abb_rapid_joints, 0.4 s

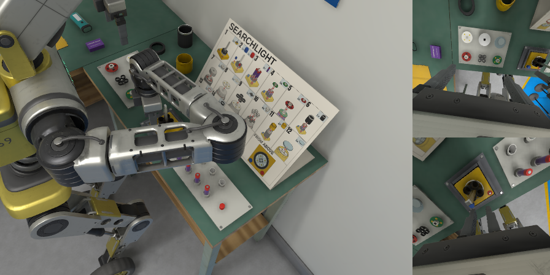R joints 93 24 -96 128 -90 85 -63, 284 -43 90, 0 0 -100, -24 -97 0, 22. L joints 115 63 -90 133 -66 98 -108, 295 215 216, 0 0 -100, 0 -100 0, 110. Torso joints 357. Base. Camera 89 -610 860, 32 46 -83, 87 -49 6
T_ROB_R: MoveAbsJ [93.4,24.3,-95.8,127.6,-90.3,84.8,-63.2], vmax, fine, tool0;
T_ROB_R: g_MoveTo 21.6;
T_ROB_L: MoveAbsJ [114.7,63.2,-89.6,133.0,-66.5,98.5,-108.3], vmax, fine, tool0;
T_ROB_L: g_MoveTo 110.0;
Set_torso [357.2];
Set_base [0.0,0.0,0.0];

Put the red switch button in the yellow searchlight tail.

T_ROB_R: MoveAbsJ [93.8,46.5,-97.6,135.3,-91.8,84.7,-83.7], vmax, fine, tool0;
T_ROB_R: g_MoveTo 27.0;
T_ROB_L: MoveAbsJ [114.5,63.2,-89.7,133.1,-66.7,98.4,-108.3], vmax, fine, tool0;
Set_torso [358.2];
